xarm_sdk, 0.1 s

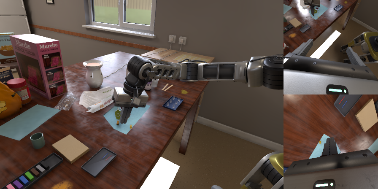R 531 -329 78, 23 -6 -97, 97 15 22, 0. L 418 88 250, -12 -78 -62, -96 25 -12, 110. Camera 601 158 447, -23 -85 -47, -97 23 6
right.set_servo_cartesian([531.3, -329.2, 77.8, 167.4, 5.4, 97.4])
right.set_gripper_position(3)
left.set_servo_cartesian([418.4, 88.5, 250.3, -168.8, -50.9, -113.1])
left.set_gripper_position(850)

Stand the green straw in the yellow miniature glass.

right.set_servo_cartesian([519.5, -339.0, 75.6, 169.5, 12.3, 102.9])
right.set_gripper_position(12)
left.set_servo_cartesian([418.3, 88.4, 250.3, -168.8, -50.8, -113.1])
